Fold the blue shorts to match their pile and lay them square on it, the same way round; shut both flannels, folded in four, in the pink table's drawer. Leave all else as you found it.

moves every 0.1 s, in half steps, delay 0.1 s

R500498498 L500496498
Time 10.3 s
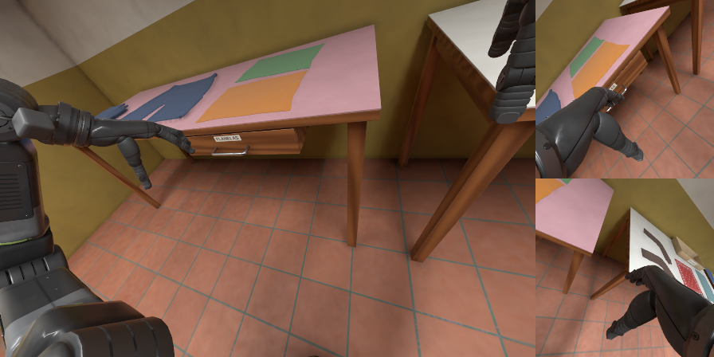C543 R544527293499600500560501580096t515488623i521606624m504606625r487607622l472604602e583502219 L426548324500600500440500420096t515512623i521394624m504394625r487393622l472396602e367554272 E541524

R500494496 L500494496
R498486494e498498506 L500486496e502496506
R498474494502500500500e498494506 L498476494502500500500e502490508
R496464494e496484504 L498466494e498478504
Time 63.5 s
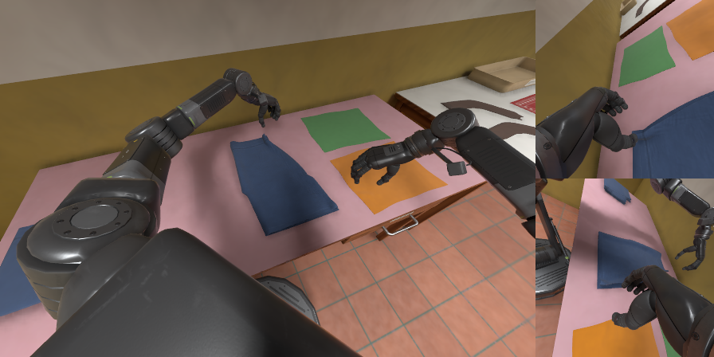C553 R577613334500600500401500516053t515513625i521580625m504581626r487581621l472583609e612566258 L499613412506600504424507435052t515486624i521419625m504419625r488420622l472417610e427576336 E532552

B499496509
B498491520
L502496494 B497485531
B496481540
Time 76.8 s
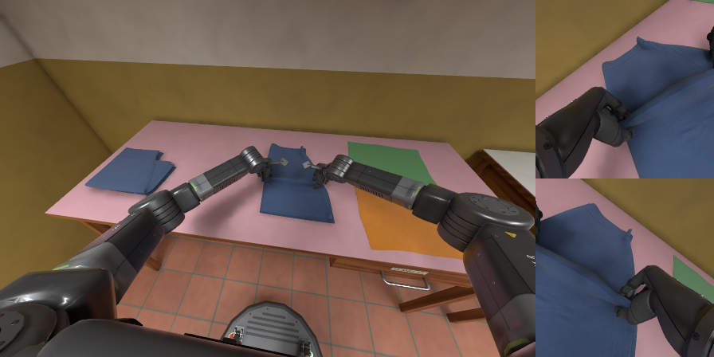C547 R551647380488599502513499599018t515526625i521554627m504564625r487551622l472549609e598578293 L499647387512599499486500401017t515473625i521446626m504437625r488437622l472451610e431598310 E509546

Rt500504499i499494498m500495500 Lt500497499m500504500r500505500
Ri499498499m500495500 Lm500505500r500505500
Rm500495500r501499500 Li499501500m500505500r500505500
R500506494m500495500 L500508494m500505500r500506500
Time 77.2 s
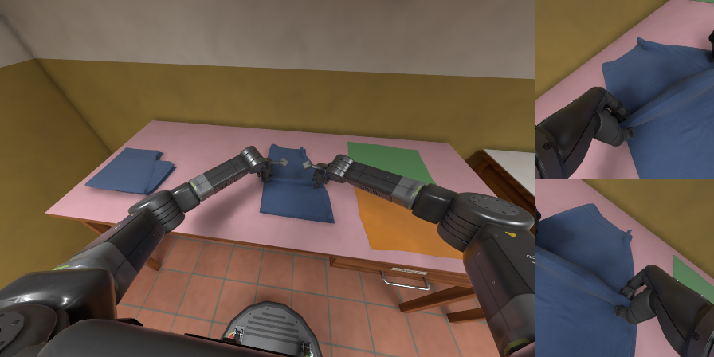C547 R551647380488599502513499599015t515526625i521552626m504559625r487547622l472549609e598577293 L499646387512599499486500401013t516474625i522449626m504442625r488443622l472451610e431598310 E509546

Rt501514497i499494498m500498499r500502500l500502500 Lm500505500r500506500
R500508494t502528491i499486494m500495497r500502500 L498508494m500505500r500506499
Rt504539483i498479490m500492495r500501500 Lm500506500r500507499
Rt504539482i497478489m500492496 Lt500487497i500507497m500503498r500506499
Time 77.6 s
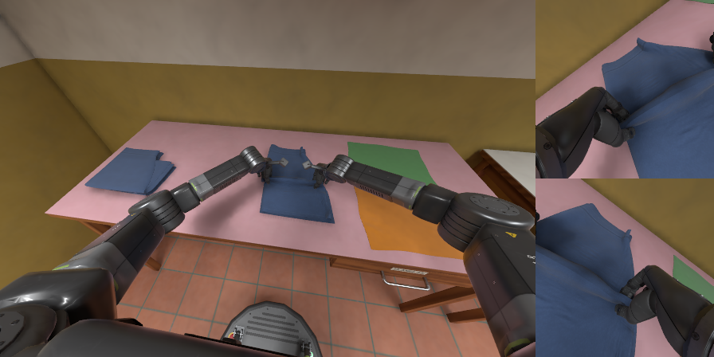C547 R550647379488599502513500599007t516532624i523552626m504556624r487550622l472551609e598578293 L499646387512599499486501401012t516474625i521449626m504445626r487448622l472451610e431598310 E509546

Rl500499500 Lt502472492i499515494m500506496
Ri497476489m501492497r500498499 Lt503460484i497520490m500509495
Rt505537482r500497499l501498500 Lt503461482i495520489m500510495
R502508498t505537482i497475488m501491497 Lt503461482i493519490r501506497
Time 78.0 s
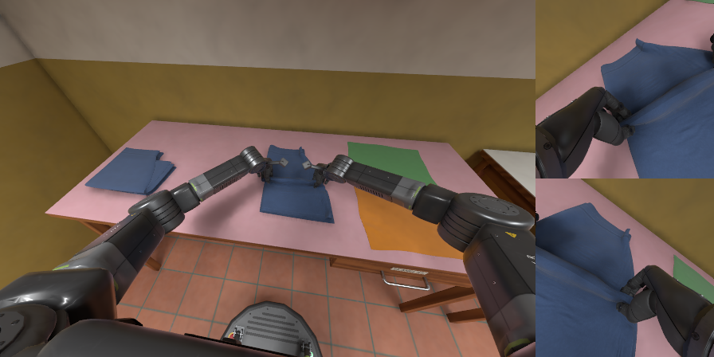C547 R550647379488599502513500599005t515533624i521552626m504555624r487550622l472550609e598578293 L499646387512599499486500401004t516468624i523451625m503447625r487451622l472451610e431598310 E509546

Rt505538481i497475487m500491496 Li495522489m502511495
Rt505539481m500491496
Lt504463482
Lt504462481m499511495
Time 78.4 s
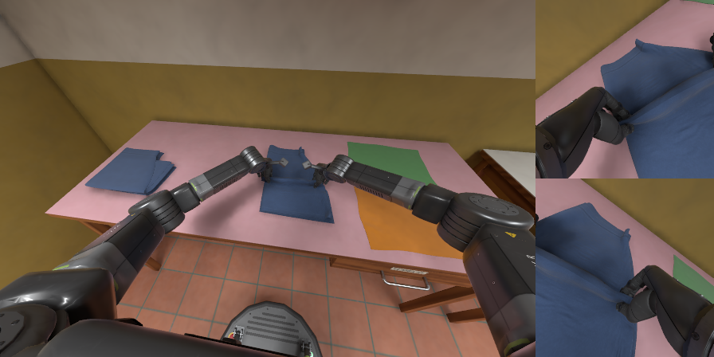C547 R550647380488599502513500599005t515533624i522552626m504555624r487549622l473549609e598578293 L499646387512599498486500401003t516468624i522450625m506449625r487454621l472451610e431598310 E509546

R502506496m501491496 Lr501503499
hold
Lt504461481
hold
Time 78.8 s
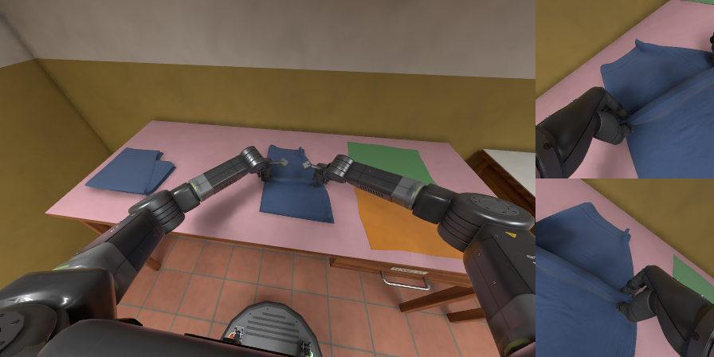C547 R550647380488599502513500599005t515534624i522552626m504555624r487549622l473549609e598578293 L499646387512599498486500401002t516468624i522450625m502450624r488455621l472451610e431598310 E509546

R500508498
hold
L496508498
hold
hold
R502506496
hold
hold
R500508498
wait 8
R502506496 L496510498
hold
L496508498
R500508498
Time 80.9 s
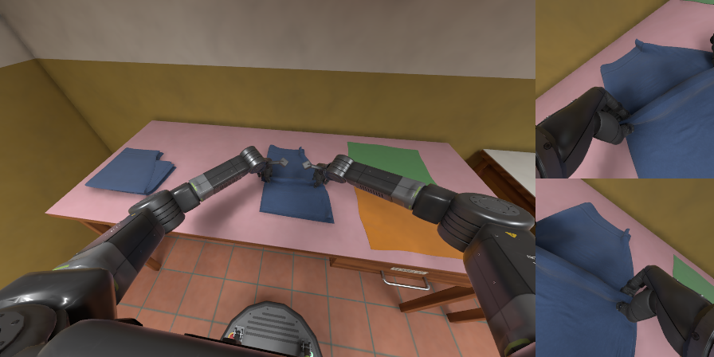C547 R550647379488599502513500599005t515534624i522552626m504555624r487549622l473549609e598578293 L499646387512599498486500401002t516468624i522450625m502451624r488455621l472451610e431598310 E509546

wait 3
R500502498 L496504498
R502496496 L496498496
R502488496 L496490496500498502500
R502480496 L496480498
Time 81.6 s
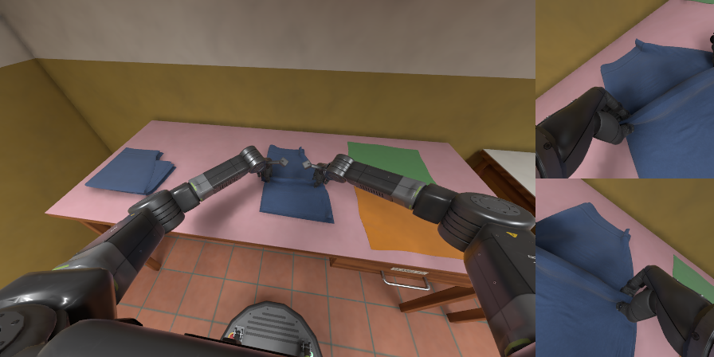C547 R550646379488599502513500599005t515534624i522552626m504555625r487549622l473549609e599577292 L499646386512599498486500401002t516468624i522450626m502451624r488455621l472451610e431598309 E509546

R500470496 L498470498
R500464498 L498464496
R500462498 L500462496
R500462498 L498460498
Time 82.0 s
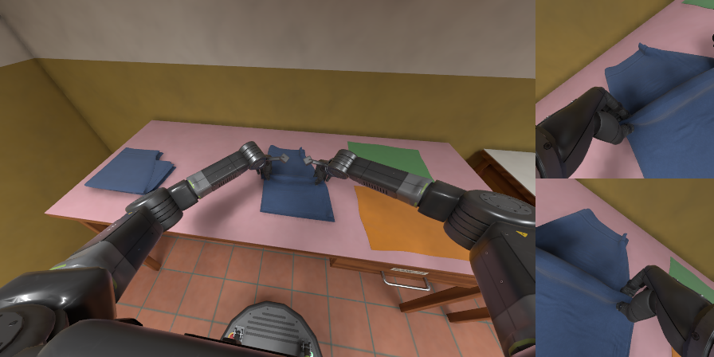C547 R551639379488599502513500599004t515534624i522552626m504555624r487549622l473549609e600574292 L499639386512599498486500401002t516467624i522450626m502451624r488455621l472451610e430596310 E509546

R500464496 L500462498
R500462498 L498464498
R500462498 L500464498
R500462498 L498462498
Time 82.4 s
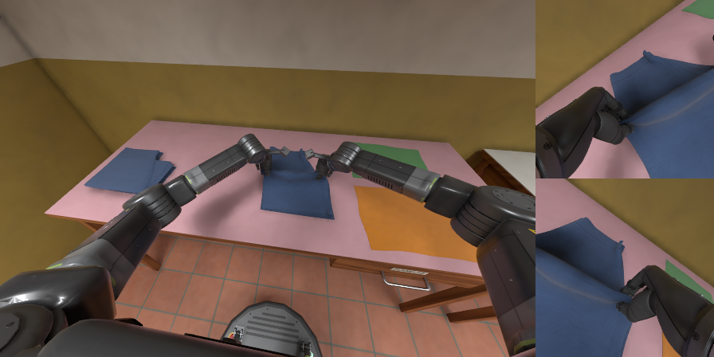C547 R551632378488599502514500599004t515534624i522552626m504555624r487549622l473549609e602571292 L499632386512599498486500401002t516467624i522450626m502451624r488455621l472451610e429593311 E509546

R500464496 L500462498
R500464498498500500500e502478504 L500464498
R500462498e502476504 L500464498
R500464498e502480502 L498464498500498500500
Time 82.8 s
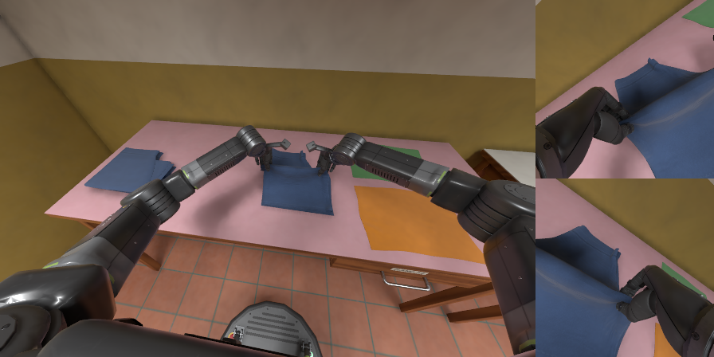C547 R551626378488599501514501599004t515534624i522552626m504555624r487549622l473549609e603567292 L499626385512599498486500401002t516467624i522450626m502451624r488455621l472451610e429591313 E509546

R500466496e502484502 L498466498
R500472496 L498470496
R500476498 L498476496
R500482498 L500482498
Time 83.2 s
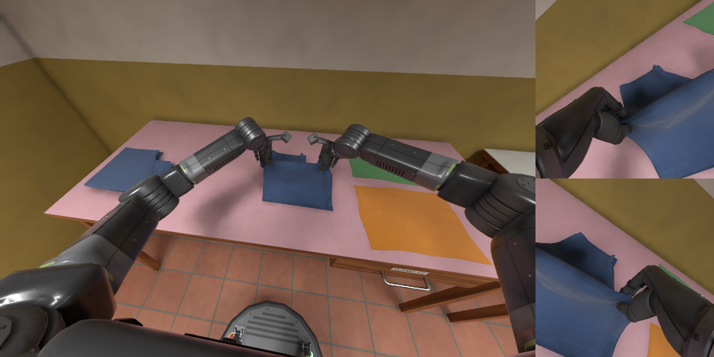C547 R551620378488599501514501599004t515534624i522552626m504555624r487549622l473549609e603564292 L499620385512599498487500401002t516467624i522450626m502451624r488455621l472451610e428588314 E509546

R500490498 L498490498
hold
R500496498
hold
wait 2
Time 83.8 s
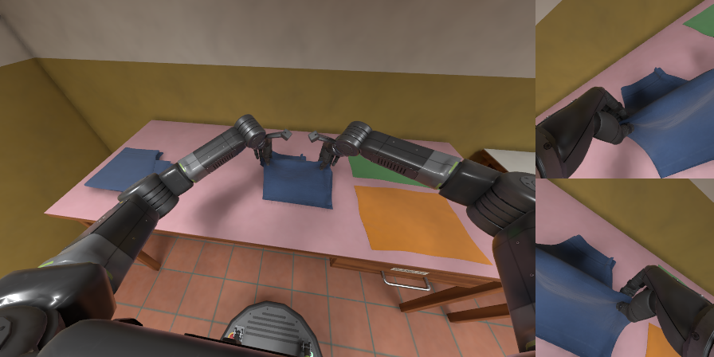C547 R551619378488599501514501599004t515534624i522552626m504555624r487549622l473549609e604564292 L499619385512599498487500401002t516467624i522450626m502451624r488455621l472451610e428588314 E509546

R500496498 L500496498
R500488498502500500500 L500488498
R500478498 L500476498502500500500
R500462498504500498500 L500462500504500500500e496482506
R500450500506500498500 L500452500506500500500e496476508
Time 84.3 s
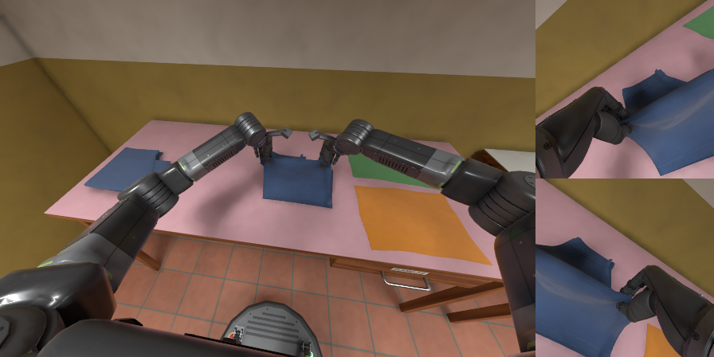C547 R551616378488599502514499599004t515534624i522552626m504555624r487549622l473549609e604562291 L499615385512599500487501401002t516467624i522450626m502451624r488455621l472451610e428586314 E509546

R500440502508500498500 L500442502508500498500
R500438504508500500500 L500438504508500498500
R500438508508500500500 L500436508508500498500
R500440510508500498500 L502438510508502500500
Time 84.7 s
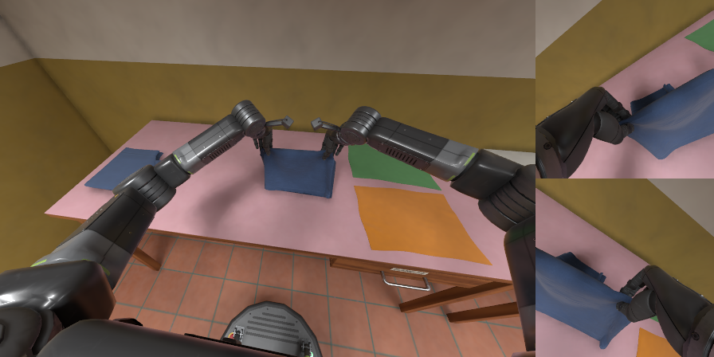C547 R551603380489599509514493599004t515534624i522552626m504555625r487549622l473549609e605558291 L499603387513599506487507401002t516467624i522450626m502451624r488455621l472451610e428582316 E509546

R503440512508500498500 L503440512508502500500t504461481
R503444512508500498500e496474504 L503444512508500498500
R503446514510500498500e496474504 L503446514508500498500
R503450514510500498500 L503450516510500498500
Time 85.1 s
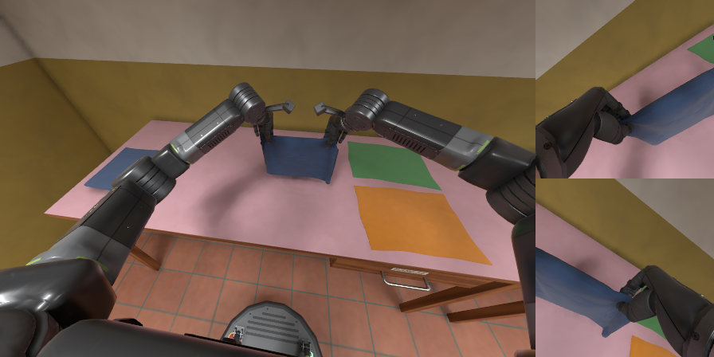C547 R551593383490599514514488598004t515534624i522552626m504555625r487549622l473549609e605553292 L500593390513599510487512402002t516467624i522450626m502451624r488455621l472451610e429577318 E509546

R503452518512500497500 L503450520512500497500
R503452522514500497500 L503454522514500497500
R505456528516500497500 L505456528516500497500e508478506
R508458534516500497500 L506460534516500497500e512478505
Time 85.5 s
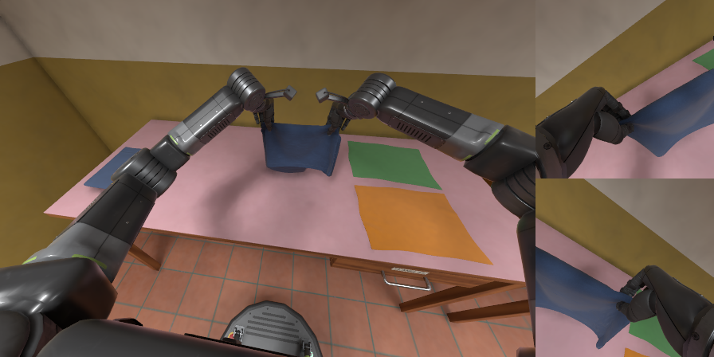C547 R552584388491597523513479597004t515535624i522552626m504555625r487549622l473549609e604550292 L501584396515597519487521403002t516467624i522450626m502451625r488455621l472451610e431573319 E509546

R508460540516500497500 L506462540516500497500e516478505
R508462544516500497500 L508462544516500497500
R508464550516500497500 L508464548516500497500
R508468552514500497500 L510466552514500495500
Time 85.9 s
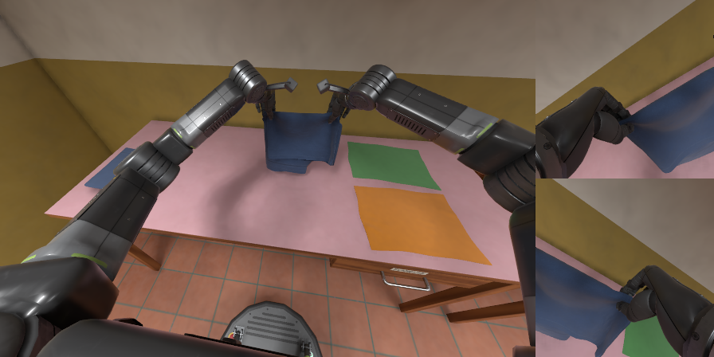C547 R554576400492594534513467594004t515535624i522552626m504555625r487549622l473549609e600549295 L502577407516594530487532406002t516467624i522450626m502451625r488455621l472451610e434569321 E509546

R508472550514500497500 L508470550514500495500
R508476544512500497500 L508474544514500497500
R507482532510500498500 L505482532510500500500
R503486522508500498500 L503486522508500500500
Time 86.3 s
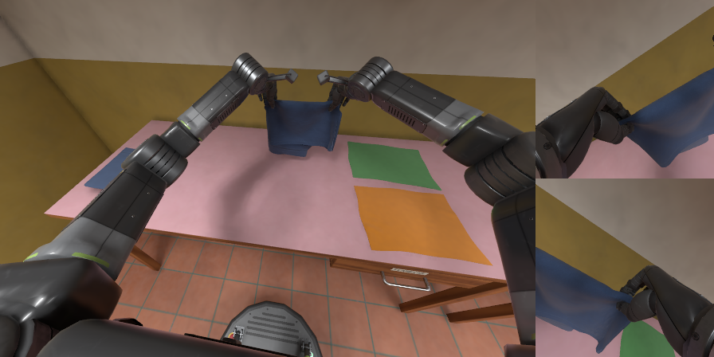C547 R555573408493591540513461591004t515535624i522552626m504555625r487549622l473549609e594549298 L503573415517592536487539409002t516467624i522449626m502451625r488455621l472451610e440566322 E509546

R502490510 L501490512
L500494502
hold
hold
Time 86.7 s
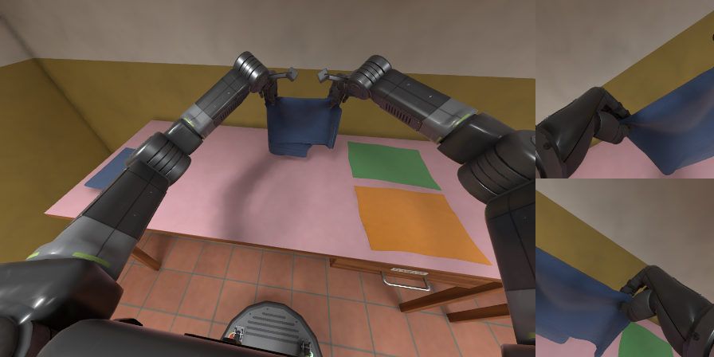C547 R555572410494591542512459590004t515535624i522553626m504555625r487549622l473549609e593549298 L503572417517591538487541410002t516467624i522449626m502450625r488455621l472451610e441566322 E509546

hold
hold
hold
hold
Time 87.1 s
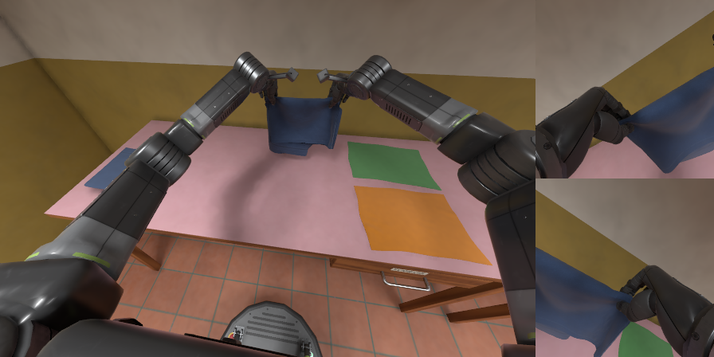C547 R555572410494591542513459590004t515535624i522553626m504555625r487549622l473549609e593549298 L503572417517591538487541410002t516467624i522449626m502450625r488455621l472451610e441566322 E509546

hold
B500502500
L500496496 B500506500
B500511500
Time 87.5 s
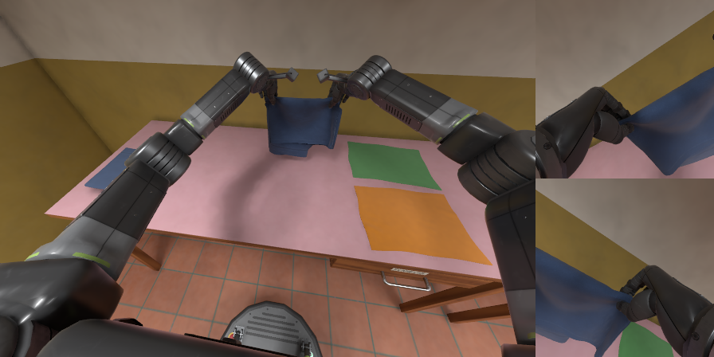C547 R555572410494591542513459590004t515535624i522553626m504555625r487549622l473549609e593549298 L503572417517591538487541410002t516467624i522449626m502450625r488455621l472451610e440566322 E509546

R494496498 B500517500
B500523500
B500528500
B500533500
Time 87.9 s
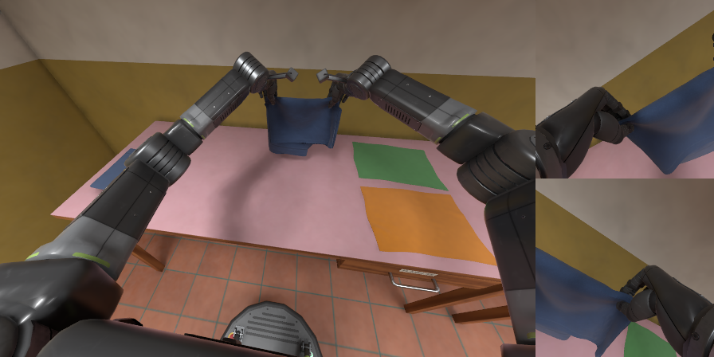C547 R555572410494591542513459590004t515535624i522553626m504555625r487549622l473549609e594549298 L503572417517591538487541409002t516467624i522449626m502450625r488455621l472451610e442566322 E509546

B500537500
L498496496 B499542500
B499547500
B500551500
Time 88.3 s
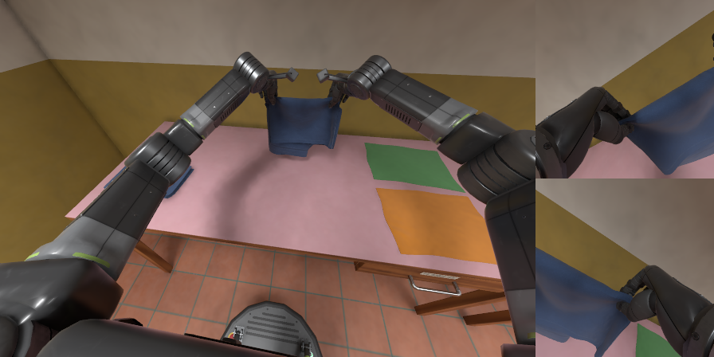C547 R555572410493591542513459590004t515535624i522553626m504555625r487549622l473549609e592549298 L503572417517591538487541410002t516467624i522449626m502450625r488455621l472451610e440566322 E509546

B500554500
B500558500
B500561500
B500563499
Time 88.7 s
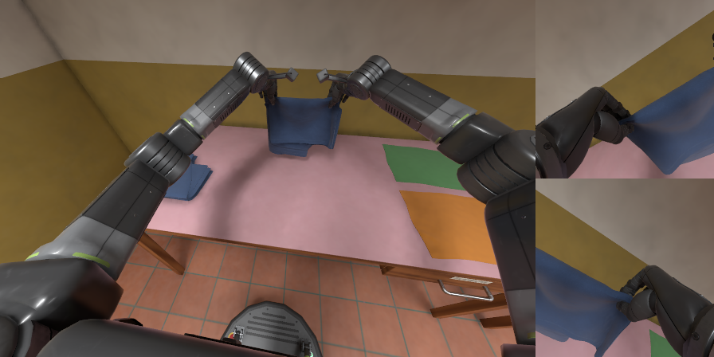C547 R555572410494591542513459590004t515535624i522553626m504555625r487549622l473549609e596549298 L503572417517591538487540409002t516467624i522449626m502450625r488455621l472451610e444566321 E509546

B499566499
B499567500
B499569500
B500569500
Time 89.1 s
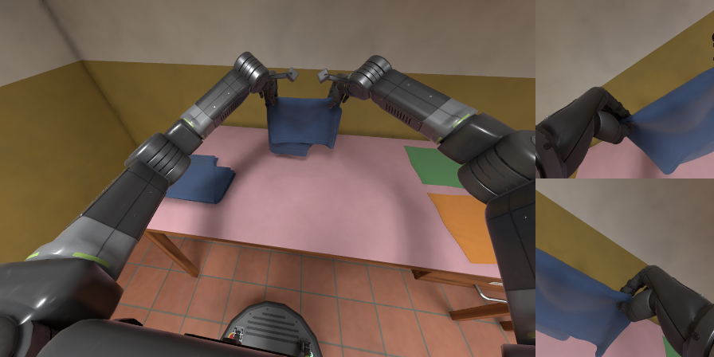C547 R555572410494591542513459590004t515535624i522553626m504555625r487549622l473549609e593549298 L503572417517591538487541410002t516467624i522449626m502450625r488455621l472451610e440566322 E509546

B500569500
B499568500
Lm503510495 B499569500
B500567500
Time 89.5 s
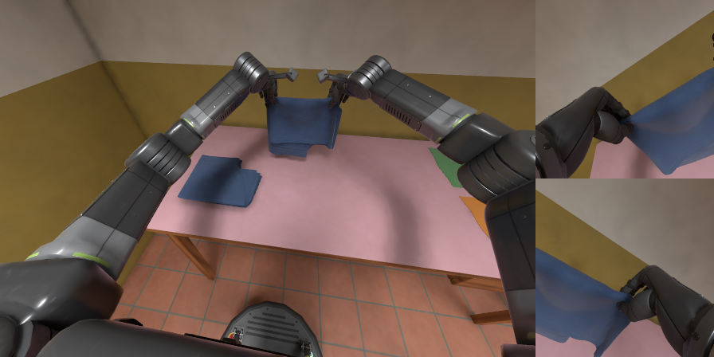C547 R555572410494591542513459590004t515535624i522553626m504555625r487549622l473549609e594549298 L504572417517591538487540409002t516467624i522449626m502450625r488455621l472451610e441566322 E509546

B500566500
B500563499
Lt504461481 B500560500
B499558500
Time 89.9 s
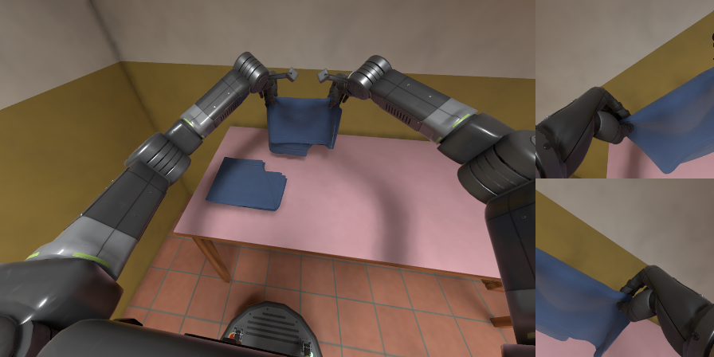C547 R555572410494591542512459590004t515535624i522553626m504555625r487549622l473549609e594549298 L504572417517591538487541409002t516467624i522449626m502451625r488455621l472451610e441566322 E509546

B499555500
Li496524488 B500551500
B500547500
B500542500
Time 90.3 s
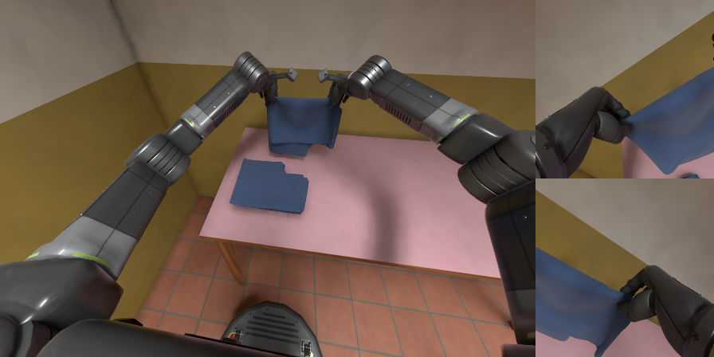C547 R555572410494591542513459590004t515535624i522553626m504555625r487549622l473549609e594549298 L504572417517591538487541410001t516467624i522449626m502451625r488455621l472451610e441566322 E509546

B500537500
B500533500
B499528499
B499523499
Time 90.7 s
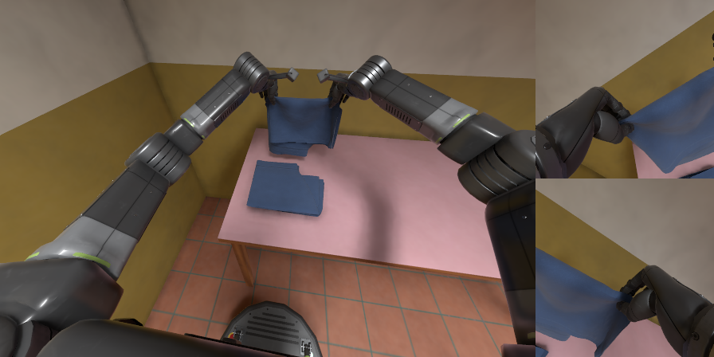C547 R555572410494591542513459590004t515535624i522553626m504555625r487549622l473549609e594549298 L504572417517591538487541409001t516467624i522449626m502451625r488455621l472451610e441566322 E509546

B500517500
B500512500
B500506500
hold
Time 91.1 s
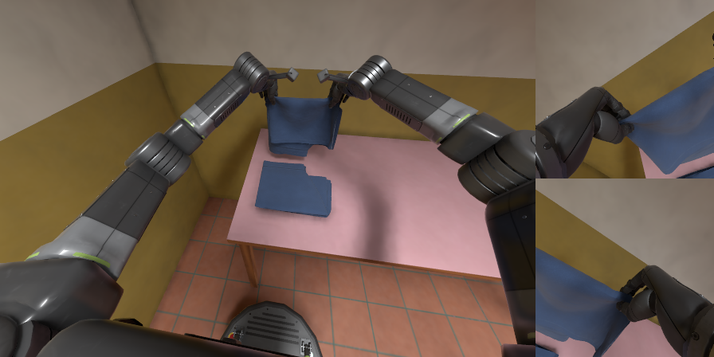C547 R556572410494591542513459590004t515535624i522553626m504555625r487549622l473549609e594549298 L504572417517591538487541409001t516467624i522449626m502451625r488455621l472451610e442566322 E509546

hold
L502496496
hold
hold
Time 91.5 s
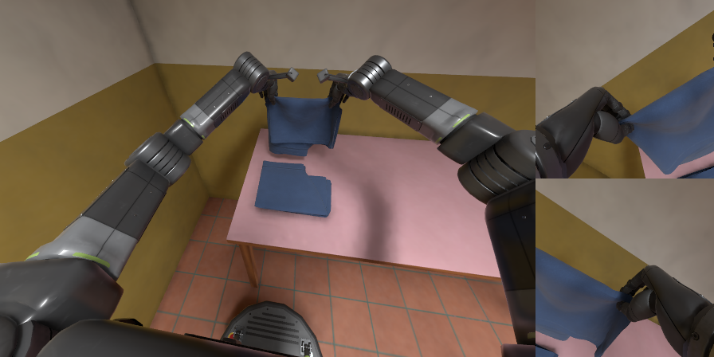C547 R555572410494591542513459590004t515535624i522553626m504555625r487549622l473549609e593549298 L503572417517591538487541410001t516467624i522449626m502451625r488455621l472451610e440566322 E509546

hold
hold
hold
hold
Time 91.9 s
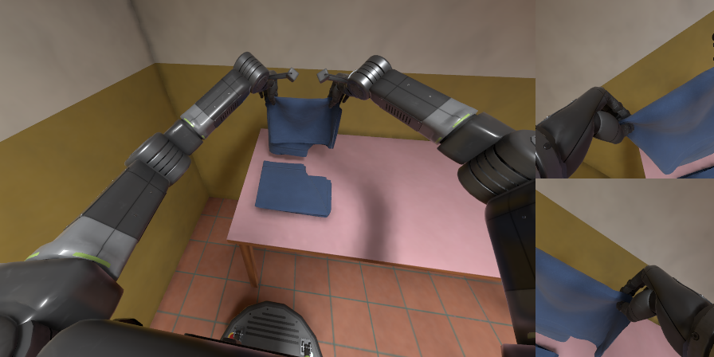C547 R555572410494591542513459590004t515535624i522553626m504555625r487549622l473549609e593549298 L503572417517591538487541409001t516467624i522449626m502451625r488455621l472451610e441566322 E509546

hold
hold
hold
hold
hold
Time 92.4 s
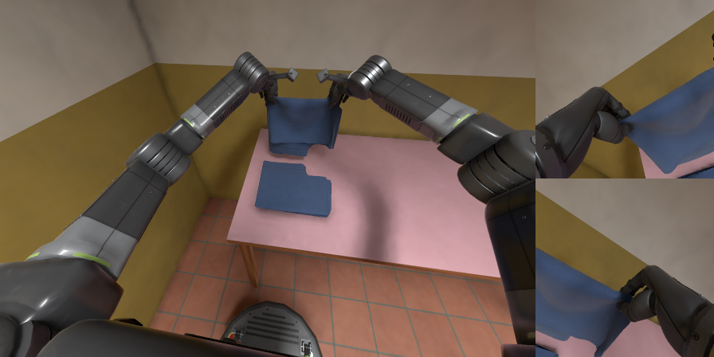C547 R555572410494591542513459590004t515535624i522553626m504555625r487549622l473549609e593549298 L504572417517591538487541409001t516467624i522449626m502451625r488455621l472451610e441566322 E509546

hold
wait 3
R498498500502500500500 L498498500502500500500
R498500502504500500500 L498500502504500500500
R498504506508500498500 L498504506508500498500
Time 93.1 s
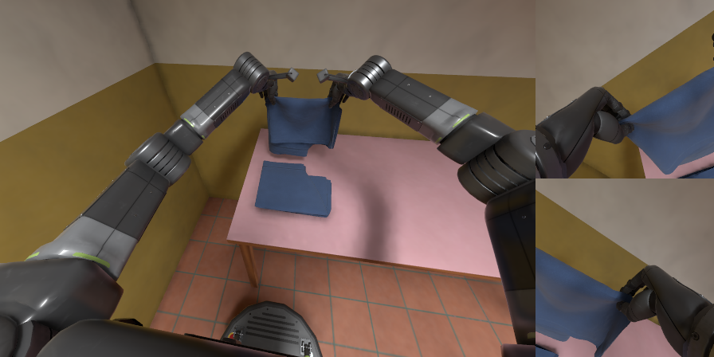C547 R555572410494590542513459590004t515535624i522553626m504555625r487549622l473549609e593549298 L503572417517591539487541410001t516467624i522449626m502451625r488455621l472451610e441566322 E509546

R498506510510500498500 L498504510510500498500
R499508514512500497500 L499506512512500497500
R501506516514500497500 L499508514514500497500
R501506516516500497500 L499508516516498497500
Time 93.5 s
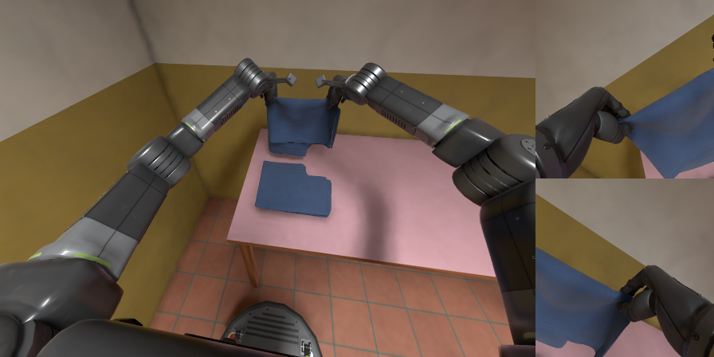C547 R555574414495587550512451586004t515535624i522553626m504555625r487549622l473549609e592552299 L503574421518587546488548413001t516466624i522449626m502450625r488455621l472451610e440569321 E509546

R499508516516498497500m501490495 L497506516516498497500
R497508516516498497500 L499508516516500497500
R499508516514500497500 L499508516516500495500
R499508516514500497500 L499508516516500495500
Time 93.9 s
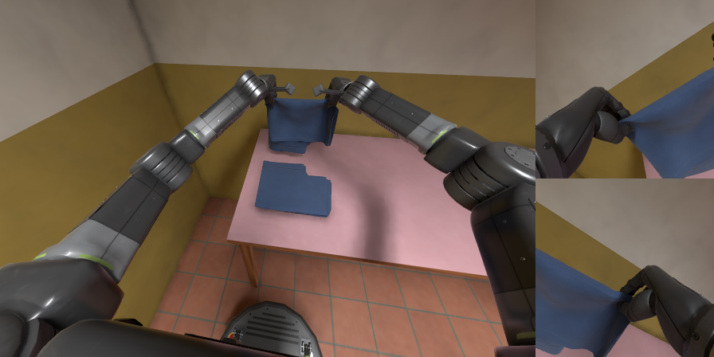C547 R555576417495582557511443582004t515535624i522553626m505556625r487549622l473549609e591556300 L503576424519582554489557418001t516466624i522449626m502450625r488455621l472451610e440572321 E509546

R499508518516500497500 L499508516514500497500
R499508516516500497500 L499508516514500497500
R499508516516500497500 L499506514516500497500
R499506514514500497500i496474487 L499508512514498497500
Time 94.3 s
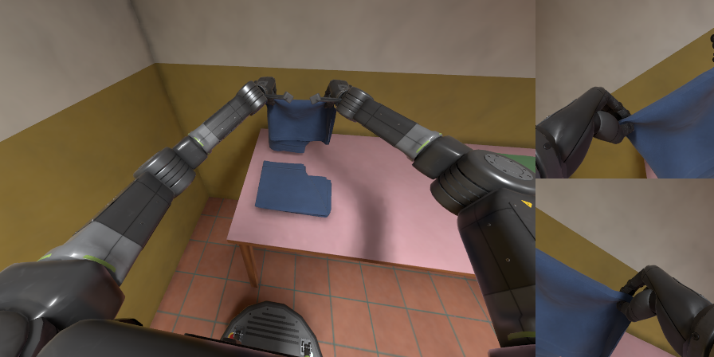C547 R554578422496575566510434575004t515536624i522553626m505556626r487549622l473549609e588561300 L503578429520575563490566425001t516466624i522449626m502450625r488455621l472451610e442575320 E509546

R499506512512500497500 L499506512512498497500
R498504508510500500500 L498502508510500498500
R500502504 L498500504
R500498500504500500500 L498500500504500500500
